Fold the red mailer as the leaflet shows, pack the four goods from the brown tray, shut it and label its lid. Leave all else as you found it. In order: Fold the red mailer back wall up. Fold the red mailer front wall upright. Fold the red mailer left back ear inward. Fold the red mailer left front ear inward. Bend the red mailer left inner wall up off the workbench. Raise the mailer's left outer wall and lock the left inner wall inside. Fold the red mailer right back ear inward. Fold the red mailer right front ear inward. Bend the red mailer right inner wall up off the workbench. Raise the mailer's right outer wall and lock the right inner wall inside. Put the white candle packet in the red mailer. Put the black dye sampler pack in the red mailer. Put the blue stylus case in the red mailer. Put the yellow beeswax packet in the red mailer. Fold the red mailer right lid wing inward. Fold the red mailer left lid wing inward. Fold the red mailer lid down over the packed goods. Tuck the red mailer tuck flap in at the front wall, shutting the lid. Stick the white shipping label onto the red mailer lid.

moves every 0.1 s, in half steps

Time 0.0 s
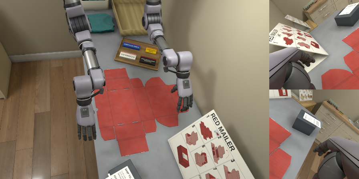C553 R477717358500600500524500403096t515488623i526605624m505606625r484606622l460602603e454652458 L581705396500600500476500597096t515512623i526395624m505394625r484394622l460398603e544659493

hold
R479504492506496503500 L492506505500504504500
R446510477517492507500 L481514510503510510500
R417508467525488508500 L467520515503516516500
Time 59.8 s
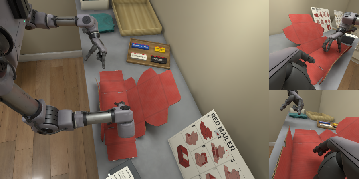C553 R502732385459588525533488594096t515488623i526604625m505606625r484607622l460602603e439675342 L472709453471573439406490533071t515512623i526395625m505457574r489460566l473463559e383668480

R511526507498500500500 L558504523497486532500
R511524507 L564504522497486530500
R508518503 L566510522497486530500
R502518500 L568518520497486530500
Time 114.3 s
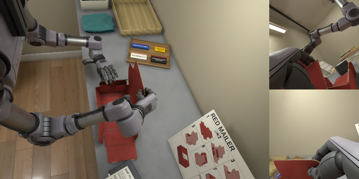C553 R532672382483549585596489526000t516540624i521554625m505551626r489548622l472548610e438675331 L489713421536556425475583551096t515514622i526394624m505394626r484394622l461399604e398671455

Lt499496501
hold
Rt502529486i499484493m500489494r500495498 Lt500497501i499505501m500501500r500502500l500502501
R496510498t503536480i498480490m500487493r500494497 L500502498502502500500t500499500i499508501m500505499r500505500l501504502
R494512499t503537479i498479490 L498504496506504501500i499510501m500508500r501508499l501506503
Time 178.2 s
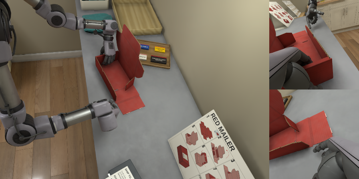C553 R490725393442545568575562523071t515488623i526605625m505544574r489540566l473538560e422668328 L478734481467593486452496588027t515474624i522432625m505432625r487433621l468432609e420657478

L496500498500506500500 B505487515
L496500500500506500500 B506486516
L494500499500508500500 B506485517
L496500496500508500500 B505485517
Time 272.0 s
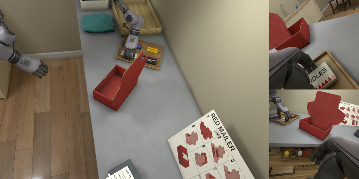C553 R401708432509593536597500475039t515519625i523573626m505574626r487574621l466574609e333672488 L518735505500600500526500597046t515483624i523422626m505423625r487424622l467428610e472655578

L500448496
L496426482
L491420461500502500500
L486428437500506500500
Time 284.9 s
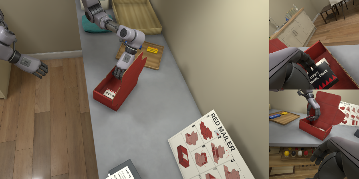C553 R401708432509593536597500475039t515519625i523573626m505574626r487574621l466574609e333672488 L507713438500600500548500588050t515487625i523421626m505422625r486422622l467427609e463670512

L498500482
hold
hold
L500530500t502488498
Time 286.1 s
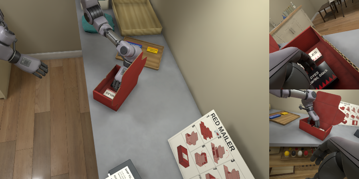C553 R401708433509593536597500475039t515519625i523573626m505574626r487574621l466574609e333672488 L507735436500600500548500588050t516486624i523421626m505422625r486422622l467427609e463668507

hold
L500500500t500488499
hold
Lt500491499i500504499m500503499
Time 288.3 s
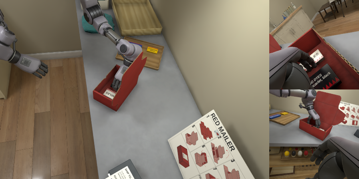C553 R401708433509593536597500475039t515519625i523573626m505574626r487574621l466574609e333672488 L507731436500600500548500588066t516494624i524413626m505413626r486413622l463412609e463669508

L500472502
hold
hold
hold
L502458504t499497500i500501500m500502500r500502500l500501500
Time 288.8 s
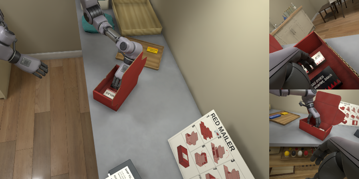C553 R401708433509593536597500475039t515519625i523573626m505574626r487574621l466574609e333672488 L507729436500600500548500588066t516494624i524413626m505413626r486413622l463412609e462669509

L507420515t499494500i500504500m500505500r500505500l501504500
L518420541500496500500l501504500
L524444564500494502500t500499500i500499500m500500499l501503500
L529470582500492502500t501495500i500502500m500501500
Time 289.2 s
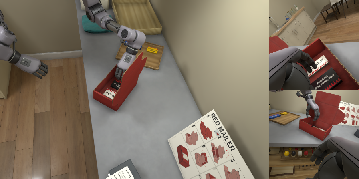C553 R401708432509593536597500475039t515519625i523573626m505574626r487574621l466574609e333672488 L510715442501600500547500588057t515489624i524416626m505417626r486417622l464417610e465671518

L536486591500492500500t500499500i500501500
L536496595500492500500t500498500i500501500m500501500
L532498596500490502500t500501500i500502500m500501500
L526498596500490502500
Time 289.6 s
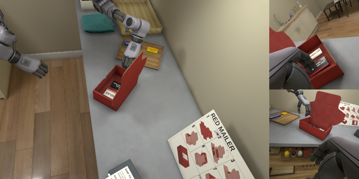C553 R401708433509593537597500475039t515519625i523573626m505574626r487574621l466574609e333672488 L517712462501600500541500591055t515487624i524417626m505418625r486418622l464417610e473668541

L521500599500492500500
L517502597500492500500
L513502597500492500500
L511502599500492500500
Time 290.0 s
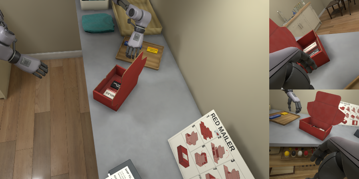C553 R401708432509593537597500475039t515519625i523573626m505574626r487574621l466574609e333672488 L522712486500600500534500594055t515488624i524419626m505418625r486418622l464417610e480656568

L509504600500492500500
L509504598500494500500
L509504602500494502500
L511508597
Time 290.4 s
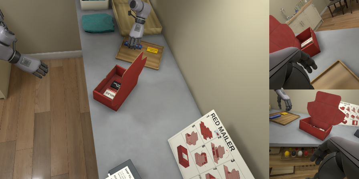C553 R401708433509593537597500475039t515519625i523573626m505574626r487574621l466574609e333672488 L524713508500600500529500596055t515488624i524419626m505418625r486418622l464417610e489630588

L510514595500496500500
L512524593500494500500
L511528583
L505520552
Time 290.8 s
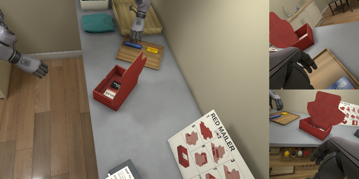C553 R401708433509593537597500475039t515519625i523573626m505574626r487574621l466574609e333672488 L526717528500600500526500597055t515488624i524419626m505418625r486418622l464417610e497610590

hold
hold
hold
L498526504
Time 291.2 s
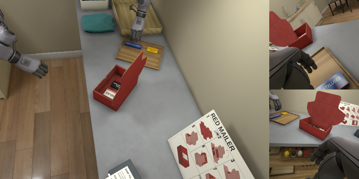C553 R401708433509593536597500475039t515519625i523573626m505574626r487574621l466574609e333672488 L526718530500600500526500597055t515488624i524419626m505418625r486418622l464417610e497610590

L499552508
L495560507500502500500
L498550504
L500536502
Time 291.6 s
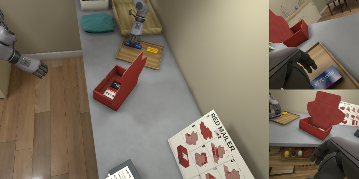C553 R401708432509593536597500475039t515519625i523573626m505574626r487574621l466574609e333672488 L526729532500600500527500596055t515488624i524419626m505418625r486418622l464417610e486629591

L500528500
L500524500
L500522500
L500514500
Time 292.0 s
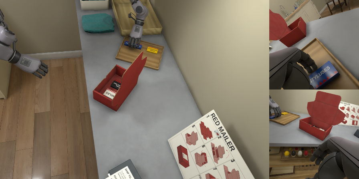C553 R401708433509593536597500475039t515519625i523573626m505574626r487574621l466574609e333672488 L526734532500600500527500596055t515488624i524419626m505418625r486418622l464417610e482637589

hold
hold
Lt500498500i500502500m500502500r500502500
Lt500495500i500505500m500505500r500505500l501504500
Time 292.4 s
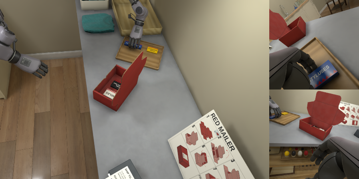C553 R401708433509593536597500475039t515519625i523573626m505574626r487574621l466574609e333672488 L526736532500600500527500596054t515488624i524419626m505419625r486418622l464417610e482638588

Lt500492500i499508500m500508500r501508500l501507500
Lt500490500i499510500m500510500r501510500l502509500
Lt500489500i499511500m500511500r501511500l502510500
Lt500490500i499506500m500505500r500505500l502510500
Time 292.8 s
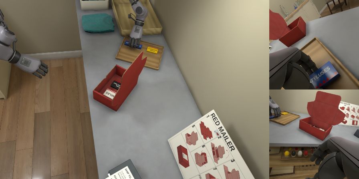C553 R401708433509593536597500475039t515519625i523573626m505574626r487574621l466574609e333672488 L526735532500600500527500596036t515480625i523429626m505429626r487430622l467429610e482638589

Lt500498499i500502499m500500499r500501500l501506500
Lt501493498i500503499r500501499
Lt501489497i500506498m500502498r500502499
Lm500502499
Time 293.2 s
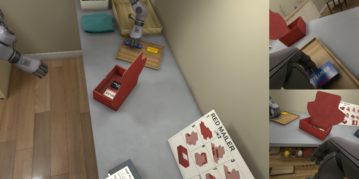C553 R401708433509593536597500475039t515519625i523573626m505574626r487574621l466574609e333672488 L526736532500600500527500596036t515479624i523429625m505428625r487429622l468433610e482638589

Lt501488498i499507499m500504500r500501500l500501500
hold
hold
hold
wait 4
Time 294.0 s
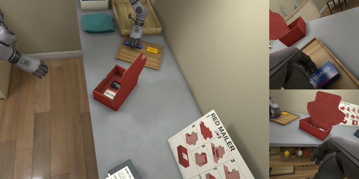C553 R401708433509593536597500475039t515519625i523573626m505574626r487574621l466574609e333672488 L526736532500600500527500596035t515479624i523429626m505429626r487429622l468434610e482638589

L500474500
L500446496
L496428478
L488422451500502500500
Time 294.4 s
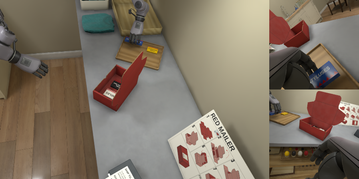C553 R401708433509593537597500475039t515519625i523573626m505574626r487574621l466574609e333672488 L526726530501600500527500596035t515479624i523429626m505429626r487429622l468434610e488625592

L482434429500504500500
L481450417498506502500
L482468407498506502500
L487482399500506500500
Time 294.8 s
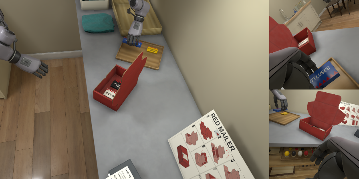C553 R401708433509593536597500475039t515519625i523573626m505574626r487574621l466574609e333672488 L521714510500600500532500595035t515479624i523429626m505429626r487429622l468434610e490625590

L491492398500508500500
L493492394498508500500
L495492396500508498500
L493494396500508498500
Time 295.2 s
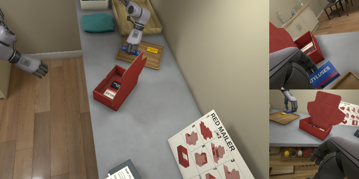C553 R401708433509593536597500475039t515519625i523573626m505574626r487574621l466574609e333672488 L520712490500600500537500593035t515479624i523429626m505429626r487429622l468434610e480653573

L491496396500508500500
L489498399500506500500
L485498397500506500500
L481500401500506500500t500489498
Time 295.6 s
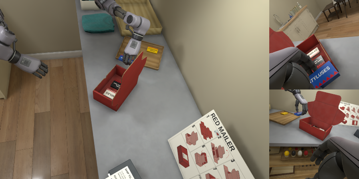C553 R401708432509593536597500475039t515519625i523573626m505574626r487574621l466574609e333672488 L517712467500600500541500591035t515479624i523429626m505429626r487429622l468434610e473667545

L477500402500506498500
L471500402500506498500
L466500405500504500500
L464502407500504500500
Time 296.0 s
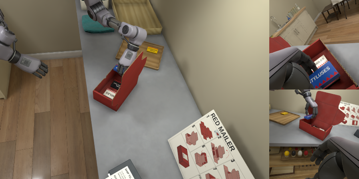C553 R401708433509593536597500475039t515519625i523573626m505574626r487574621l466574609e333672488 L510712443500600500545500589035t515479624i523429626m505429626r487429622l468434610e466671520

L460502407500504500500
L456504408500504498500
L452504408500504498500
L455504418
